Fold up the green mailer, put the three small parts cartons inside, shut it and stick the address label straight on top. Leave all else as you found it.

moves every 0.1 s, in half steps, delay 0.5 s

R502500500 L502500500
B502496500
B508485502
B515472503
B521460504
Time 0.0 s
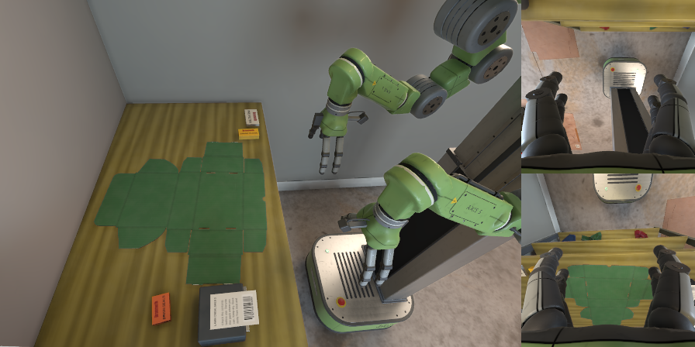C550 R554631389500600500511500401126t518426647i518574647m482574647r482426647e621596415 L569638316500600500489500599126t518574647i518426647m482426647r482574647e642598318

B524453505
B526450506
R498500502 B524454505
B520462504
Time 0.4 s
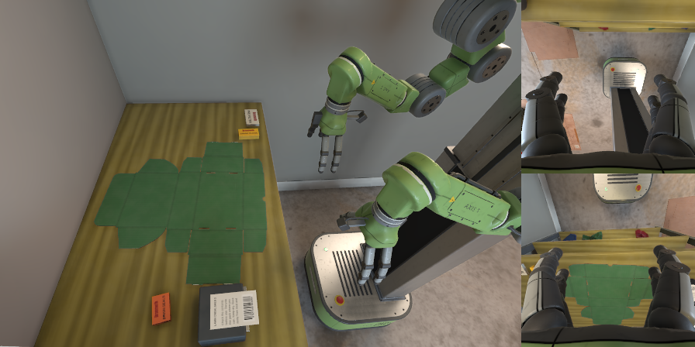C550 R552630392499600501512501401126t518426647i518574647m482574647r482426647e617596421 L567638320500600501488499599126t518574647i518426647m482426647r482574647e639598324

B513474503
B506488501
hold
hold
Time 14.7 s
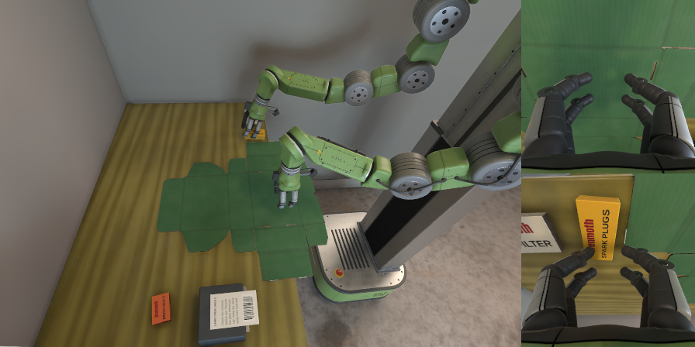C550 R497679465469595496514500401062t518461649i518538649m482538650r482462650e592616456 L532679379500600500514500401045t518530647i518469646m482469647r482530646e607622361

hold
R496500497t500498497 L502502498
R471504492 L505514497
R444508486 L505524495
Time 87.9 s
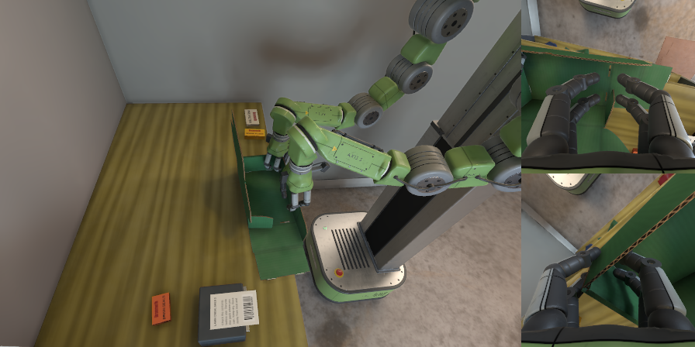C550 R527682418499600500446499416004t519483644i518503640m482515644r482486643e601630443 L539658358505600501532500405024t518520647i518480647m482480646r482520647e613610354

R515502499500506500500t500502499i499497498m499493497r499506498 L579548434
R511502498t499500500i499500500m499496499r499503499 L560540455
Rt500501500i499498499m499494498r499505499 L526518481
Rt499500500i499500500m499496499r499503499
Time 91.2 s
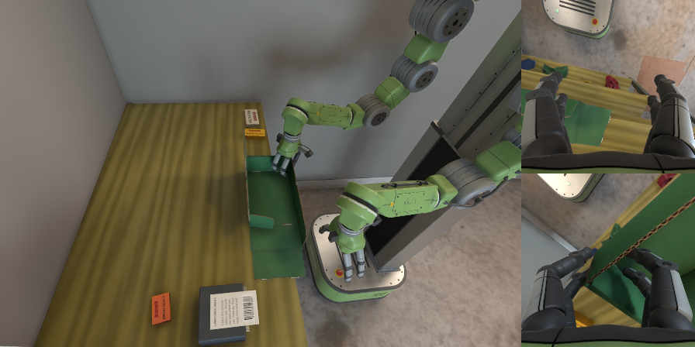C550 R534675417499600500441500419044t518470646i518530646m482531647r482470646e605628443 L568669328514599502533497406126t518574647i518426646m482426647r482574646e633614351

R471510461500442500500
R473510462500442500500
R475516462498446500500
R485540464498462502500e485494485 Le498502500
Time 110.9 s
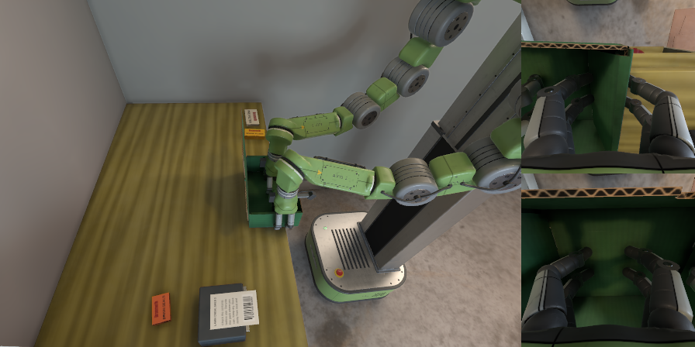C550 R522686398499600499510499401045t518470646i518531646m482530646r482469646e591624433 L529682360500600500510500400037t518525645i518472646m482472646r482523645e605621355

Lt500494499i500512497m500512497r500493498
Ri500490500 Lt500495499i500513497m500513497r500493498
Lt500494499i500513496m500513496r500492498
Li500514496m500514496r500491498
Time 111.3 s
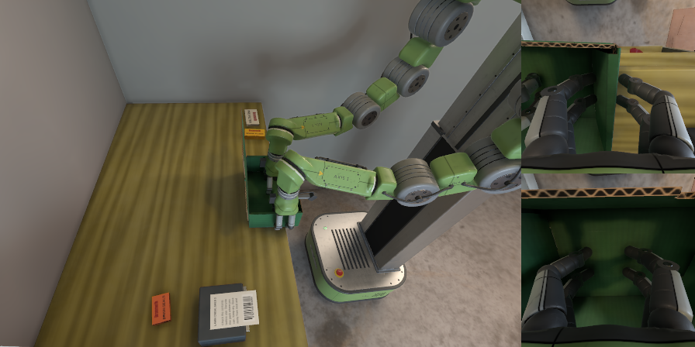C550 R522686398499600499510499401045t518470647i518531646m482530646r482469646e591624433 L529680358500600500510500400029t518521645i518476646m482476646r482518645e605621355

Lt500495499i500515495m500515495r500490497
Lt500495498i500516494m500517494r500489496
L498498498t500494498i500518494m500518494r500488495
Rt500497501 L498494498t500493497i500519493m500519493r500487494
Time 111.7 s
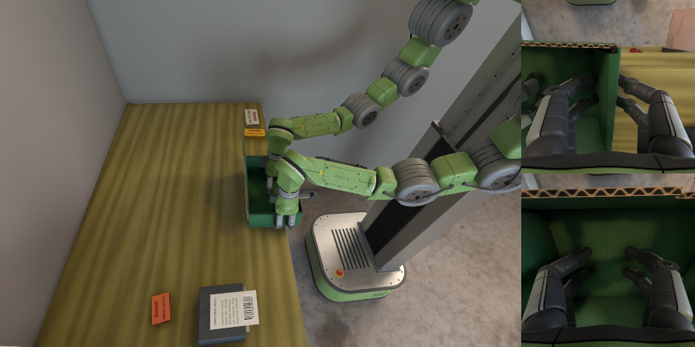C550 R522686398499600499510499401045t518470647i518531647m482530646r482469646e591624433 L529680358500600500510500400019t518514644i518479645m482479645r482514644e605621355

L496492497i500520492m500520492r500485493
Ri500490500 L496492497t500492496i500521491m500521491r500484492
L498490498t500491496i500521491m500522491r500483492
Ri500490500r500499502 Lt500490495i500520491r500482491
Lr500482491
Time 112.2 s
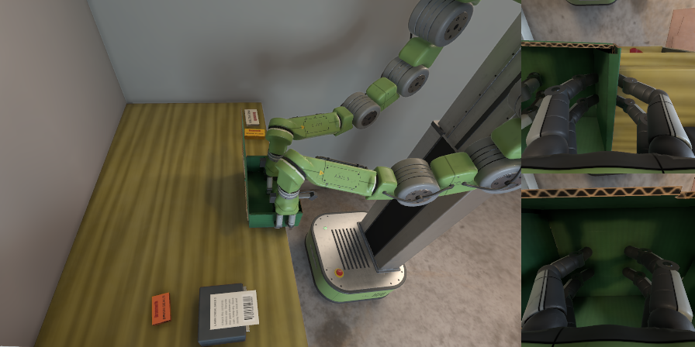C550 R522686398499600499510499400045t518470647i518531647m482530646r482469646e591624433 L529679358500600500510500400018t518514644i518480646m482480646r482514644e605621355

Lt500491496i500515493r500482491
Lt500491496m500514493r500482490
L495496503t500490495i500515493m500515492r500481489
Rr500500502 L495506503i500516492m500516491r500480488
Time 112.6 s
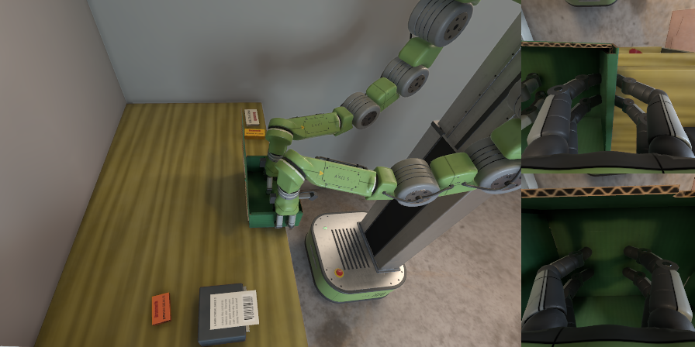C550 R522686398499600499510499400045t518469647i518530647m482530646r482469647e591624433 L529680358501600500510500400008t518511643i518488644m482488644r482510643e605621355

R510538512i500492500 L495510503t500495498i500508497m500508497r500489495
Lt500501500i500500501m500500501r500500501
Rt500499500 L498508502500500500500i500499500m500499500r500501500
Lt500502500i500498500m500498500r500502500
Ri500493500r500501502 Lt500502501i500498500m500498500r500502500
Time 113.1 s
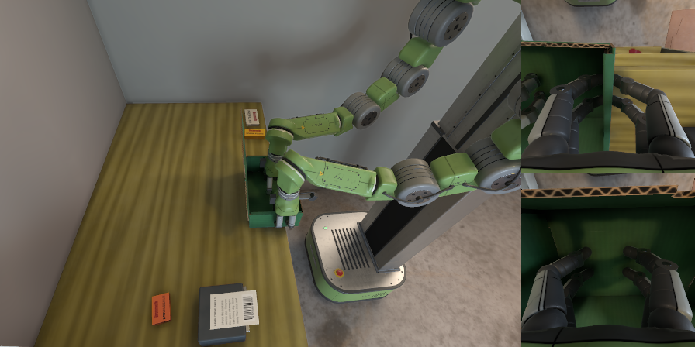C550 R522686398499600500510500400045t518469647i518530647m482530646r482469647e591624433 L529680358500600500510500400004t518509642i518489643m482489643r482509643e605621355

Lt500503500i500497500m500497500r500503500
Lt500503500i500497500m500497500r500503500
Rr500501501 Lt500503500m500497500r500504500
Lt500505502i500495502m500495502r500506502
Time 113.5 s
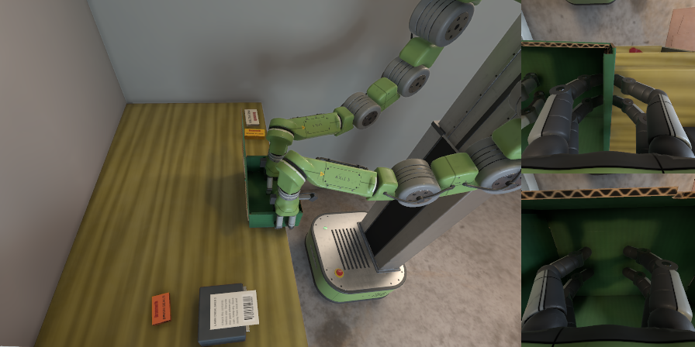C550 R522686398499600499510500400045t518469647i518530647m482530646r482469647e591624433 L529680358500600500510500400008t518511643i518488643m482487643r482511643e605621355

Ri500493500 Lt500506503i500494503m500495503r500507503
Lt500506503m500495503
Li500496502m500496502r500504502
Lt500503501
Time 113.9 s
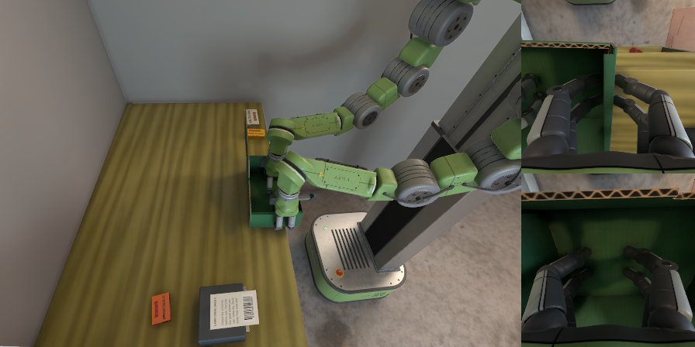C550 R522686398498600499510499400045t518469647i518530647m482530646r482469647e591624433 L529681358500600500510500400014t518515643i518485643m482484644r482515643e605621355

Ri500493500 Lm500498500
Li500499500r500501500
Ri500494500 L498478502
L498436502
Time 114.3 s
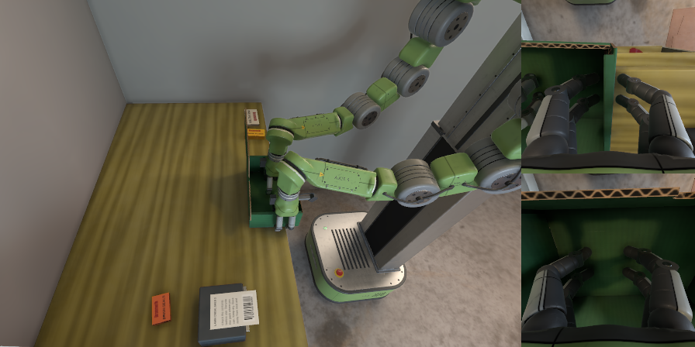C550 R522686398499600499510499400045t518469646i518530646m482530646r482469646e591624433 L529681358500600500510500400028t518522646i518478647m482478647r482522647e605621355

Rt500499501r500501502 L496408499
L495406493
Ri500494501 L497426467500500502500
Rr500501502 L498458430499500504500
L499482404499500506500
Re509508506 L496488397498500508500e504512468
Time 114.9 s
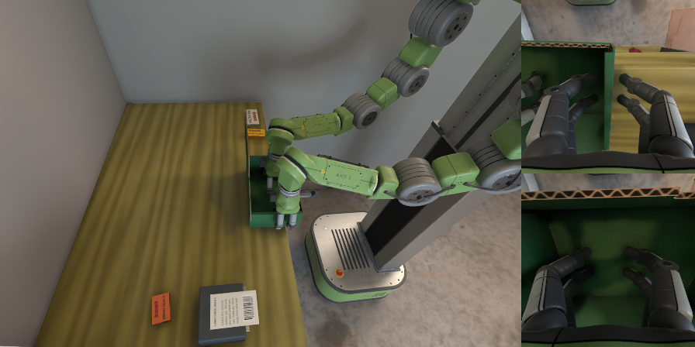C550 R522686398499600499510500400045t518469646i518530646m482531646r482469646e591624433 L529672358499600500510500400030t518523647i518477647m482477647r482523647e605617355

L496488397498500508500
Rr500501501 L496486397498500508500
L496486397498500510500
L498488398496500509500
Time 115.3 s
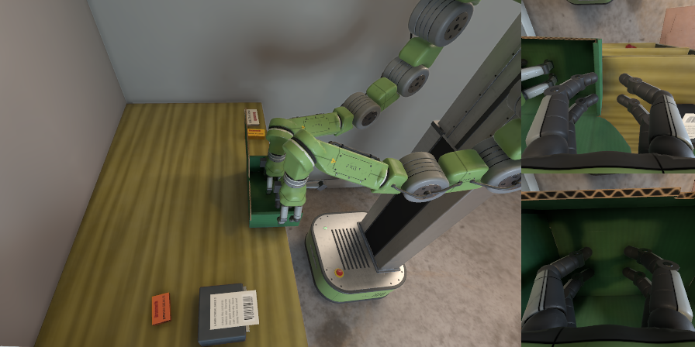C550 R522686398499600499510500400045t518470647i518531646m482531646r482470647e591624433 L529658347497600500510500400030t518523647i518477647m482477647r482523647e606614351

Rt500498500 L497490422497500505500
L497496465
L497500495
hold
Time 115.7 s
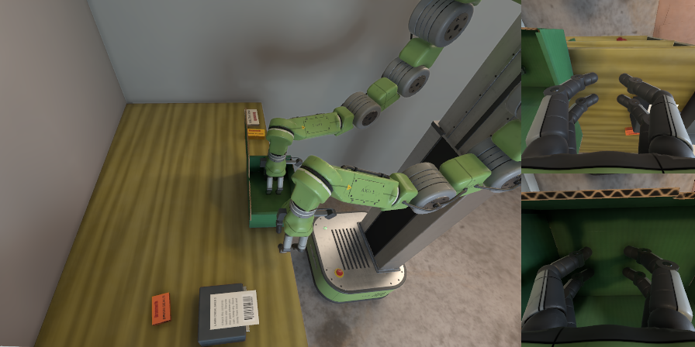C550 R522686398499600500510500400045t518470647i518530646m482531646r482469647e591623433 L529655324490600500509501400030t518523647i518477647m482477647r482523647e606615343

hold
hold
Rt500499501 Lr500501500
Lt500507502i500492502m500493502r500508502
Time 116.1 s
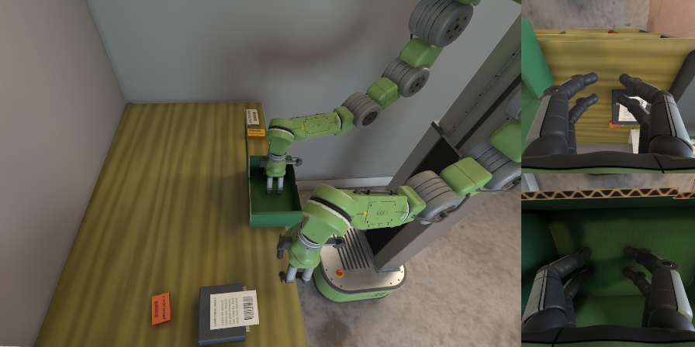C550 R522686398499600499510500400045t518469646i518530646m482531646r482469646e591623433 L529654311486599499509501400030t518523647i518477647m482477647r482523647e605615339

Ri500495501 Lt500524504i500476504m500476504r500524504
Rr500502501 Lt500541502i500460502m500460502r500540502
Lt500540499i500457498m500457498r500543498
Lm500469496
Lt500515496i500484496
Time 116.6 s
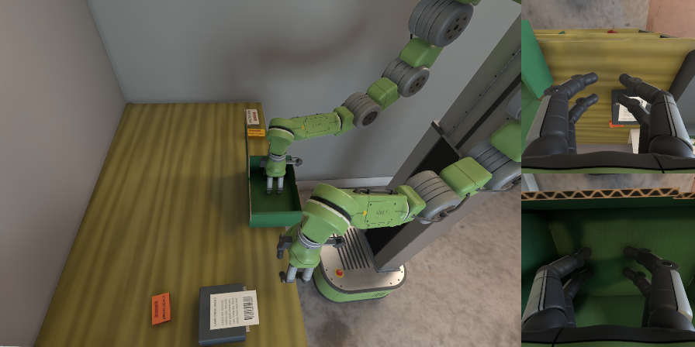C550 R522686398499600499510499400045t518469647i518530646m482531646r482469646e591623433 L529654311487599499509500400032t518524647i518476647m482476647r482524647e605615339

hold
Lm500499499r500502499
Lt501500500
Ri500496501r500503501 L474500507t500499500
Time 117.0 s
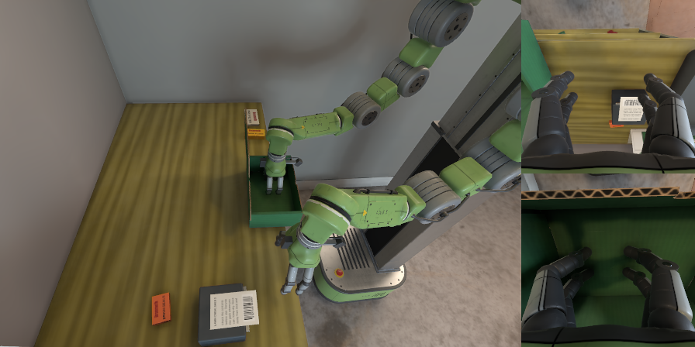C550 R522686398499600499510499400045t518469647i518530646m482531646r482469646e591623433 L529654311487599499509500400121t518568649i518432648m482431649r482569649e605615339

L436500515
L406498520
L396498520500500502500
L395498515
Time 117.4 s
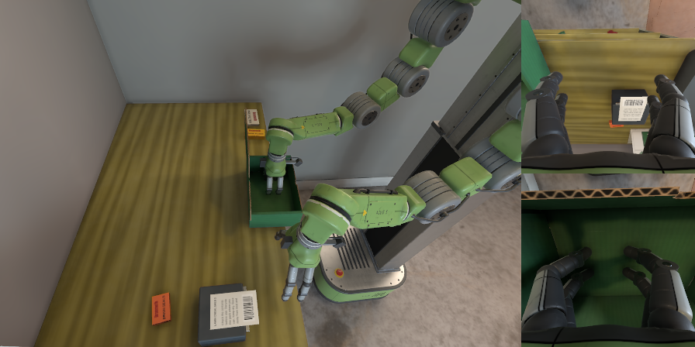C550 R522686398499600499510499400045t518469647i518530646m482531646r482469646e591623433 L529654311487599499509500400126t518575646i518426646m482427647r482574647e605615339

L396500509
L414500521
L449500551
L500500561
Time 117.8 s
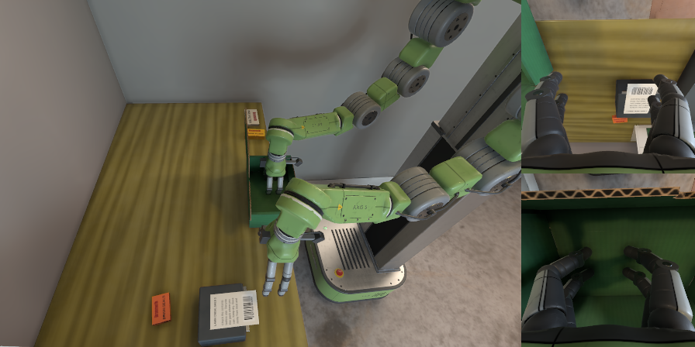C550 R522686398499600499510499400045t518470647i518530646m482531646r482469646e591623433 L512653314487599499510500400126t518574646i518426646m482426647r482574647e591609338

L556500548
L584502539e579554524
L582502549e576548528
L575502564500500498500e569538530
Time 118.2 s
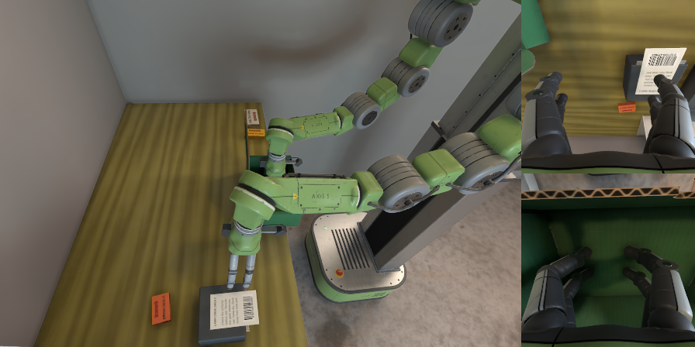C550 R522686398499600500510500400045t518470647i518530646m482531646r482469646e591623433 L495653320487599499509500400126t518574646i518426646m482426647r482574647e578601338

L573502572
L546502577i500495498
Ri500496501 L498502579i500494498
L472504566i500497499m500493498
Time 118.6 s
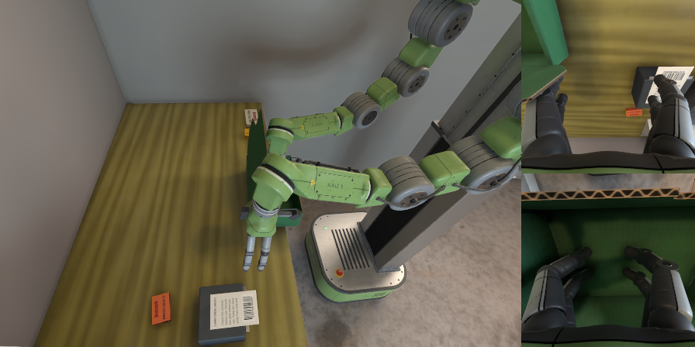C550 R522686398499600500510500400045t518470647i518530646m482531646r482469646e591623433 L510653330485599498510500400126t518574646i518430648m482426647r482574647e592610344

L477502534i500499500m500490497
L498502500i500501500m500490496
L522502474m500491496
Ri500496501 L521500457m500493497
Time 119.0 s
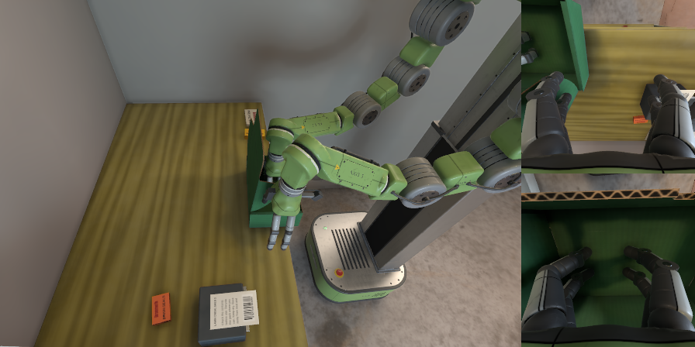C550 R522686398499600500510500400045t518470647i518530646m482531646r482469647e591623433 L519653345485599498510500401126t518574646i518426646m482434649r482574647e601614351

L498500451
R510514512t500505500i500494500m500495500r500506500 L473502450
R514472513i500495500r500505500 L459502453
R515428517t500506500i500495500r500505500 L479500461m500500501
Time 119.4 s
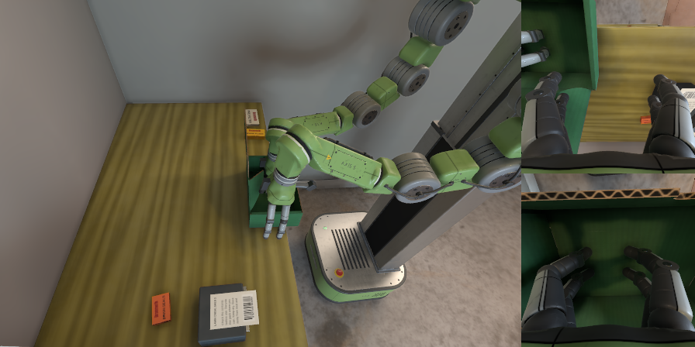C550 R522686398499600499510500400045t518470647i518531646m482531646r482470646e591623433 L519653347486599498510500400126t518574646i518426646m482426646r482574647e601614351

R514396523t500504500i500496500m500495500r500503500 L528500471498500498500m500503501
R521404539t500505498i500492498m500493498r500508498 L572502478m500505501
R518418553t500501500i500498500m500499500r500501500 L594504480500500498500m500504501
R508444573m500500501 L584514507502500492500
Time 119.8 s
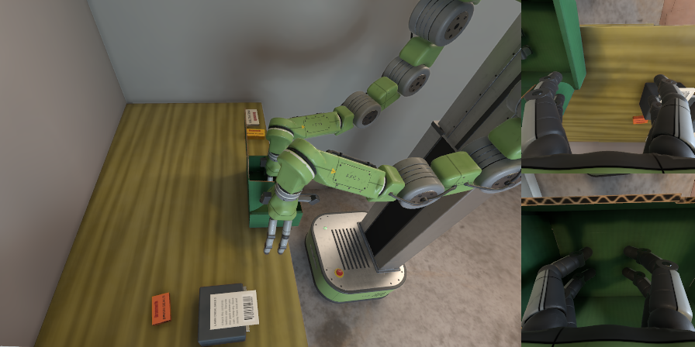C550 R523685400501600500510500400038t518473647i518527647m482528646r482474647e592623434 L515654336487599499510500400126t518574646i518426646m482422645r482574647e597613347

R495474593i500502501m500501501r500498501 L555526550501500484500
R489492606 L526530583502500482500
R488496608 L511526596501500486500
R487492605502500502500t500494500i500506500m500505500r500494500 L500516598500500490500
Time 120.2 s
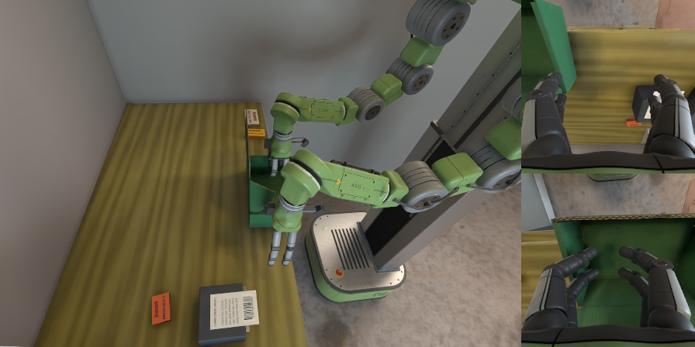C550 R526665407499600499510499401027t518478646i518521646m482522645r482479646e596618438 L527654330488599499510500400126t518574646i518426646m482426646r482574647e606615346

R483484603501500506500t500489500i500511500m500511500r500489500 L490510598501500496500
R478480600500500510500t500484500i500516500m500516500r500484500 L482508598e476498528
R472478596502500513500t500483500i500518500m500518500r500482500e495500515 L478510598e469502531
R468478596502500513500t500482500i500519500m500519500r500481500 L474514597
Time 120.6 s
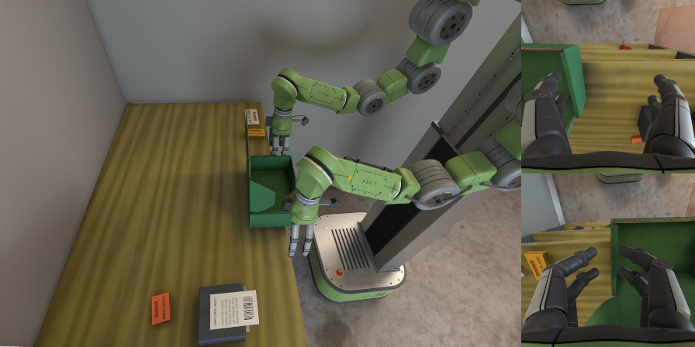C550 R524661428500600499510499400030t518477647i518523647m482523647r482477647e598617445 L535660345498600500510500400126t518574646i518426646m482426646r482574647e611615351

R466478595500500512500t500482500i500519500m500519500r500481500 L472518596
R475482574500500510500t500482500i500519500m500519500r500481500 L476534579
R490490537501500506500t500481500i500519500m500519500r500481500 L486560550
Rt500481499i500519499m500519499r500481499 L492582527
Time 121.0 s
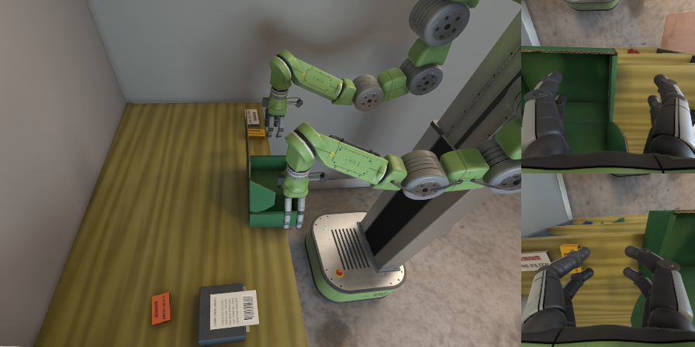C550 R519658450493600499510499401060t518461647i518537647m482537647r482463647e597616451 L531662366500600499510499400126t518574646i518426646m482426646r482574647e606614357

Rt500490500 L495594513
Rt500493499 L497584504
Rt500498500i500502500 L500562500
Rt500499500 L500536498
